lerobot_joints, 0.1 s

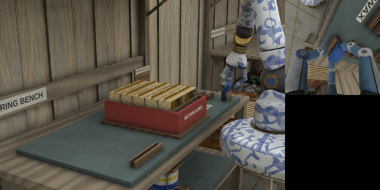R joints 12 14 -47 123 28 44 -76, 315 -292 952, 20 -1 -98, 98 -2 20, 42, tips 0 -21 144, 31 14 146, -30 14 146. Torso joints 507. Base. Camera -203 1318 1373, 50 -82 -27, -86 -51 -1
{"j1.pos": 12.1, "j2.pos": 13.8, "j3.pos": -47.2, "j4.pos": 123.2, "j5.pos": 28.3, "j6.pos": 44.1, "j7.pos": -76.4, "grip.pos": 30, "thumb_x.pos": 0.0, "thumb_y.pos": -20.8, "thumb_z.pos": 143.6, "index_x.pos": 30.5, "index_y.pos": 13.7, "index_z.pos": 146.3, "middle_x.pos": -30.4, "middle_y.pos": 14.0, "middle_z.pos": 146.4, "t1.pos": 506.6, "forward.pos": 0.0, "left.pos": 0.0, "turn_left.pos": 0.0}

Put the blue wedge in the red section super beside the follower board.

{"j1.pos": 11.0, "j2.pos": 12.1, "j3.pos": -48.1, "j4.pos": 122.4, "j5.pos": 25.9, "j6.pos": 45.7, "j7.pos": -74.2, "grip.pos": 19, "thumb_x.pos": 0.0, "thumb_y.pos": -20.8, "thumb_z.pos": 143.4, "index_x.pos": 17.2, "index_y.pos": 10.0, "index_z.pos": 142.6, "middle_x.pos": -16.5, "middle_y.pos": 9.5, "middle_z.pos": 142.6, "t1.pos": 506.7, "forward.pos": -0.2, "left.pos": -0.1, "turn_left.pos": 0.0}
